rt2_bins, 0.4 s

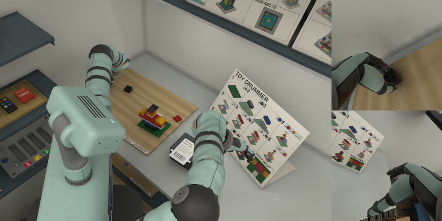R 461 87 326, 0 0 -100, 100 0 0, 81, tips 13 -10 103, 18 89 104, 3 90 105. L 17 801 32, 0 0 -100, 92 -40 0, 26, tips 13 -20 104, 18 -58 105, 3 -59 105. Base. Camera 194 -455 1140, 7 68 -73, 100 -9 1

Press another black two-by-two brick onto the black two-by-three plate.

0 128 128 128 128 128 128 0 128 128 128 128 128 128 128 128 128 161 81 154 129 128 117 220 128 126 127 127 130 127 128 129 127 128 128 128
